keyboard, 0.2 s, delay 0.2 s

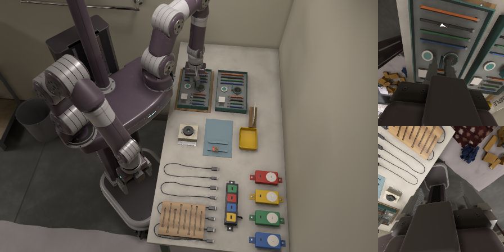R -188 1094 476, 0 100 0, -75 0 -67, 94. L 27 1269 1073, 0 100 0, 99 0 -10, 20. Base. Camera 2146, 0 84 54, 100 0 0

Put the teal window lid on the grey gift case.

L> a1 r20 s1
